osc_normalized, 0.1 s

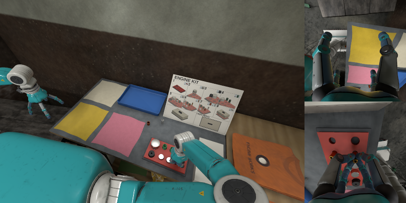R 270 -463 55, 0 -1 -100, -58 81 -1, 7, tips 0 -10 123, 10 0 123, 0 10 123, -10 0 123. L 342 268 203, 1 0 -100, 71 70 0, 126, tips 0 73 123, 73 0 123, 0 -73 123, -73 0 123. Base. Camera -24 -373 782, 68 12 -72, 20 -98 3

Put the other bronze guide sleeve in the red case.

[0.001, 0.001, -0.012, 0.000, 0.000, 0.000, 1.00, 0.000, 0.000, 0.000, 0.000, 0.000, 0.000, 0.000, 0.000, 0.000, 0.000, 0.000, 0.000, 0.000, 0.000, 0.000, 0.000, 0.000, 0.000, -1.00, 0.000, 0.000, 0.000, 0.000, 0.000, 0.000, 0.000, 0.000, 0.000, 0.000, 0.000, 0.000, 0.000, 0.000, 0.000]
